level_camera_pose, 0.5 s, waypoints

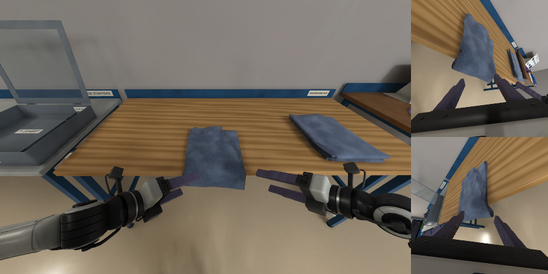R 210 417 260, -59 54 60, 61 79 -10, 90. L -63 416 245, 59 54 60, 61 -78 10, 89. Base. Head 0 40. Camera 505, 0 64 77, 100 0 0
R553604315441554560561579490090 L484604311559554560561422510089 B500500500 E500500

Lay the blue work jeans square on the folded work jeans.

R549623313445511583513599496090 L488623313554511583513401505089
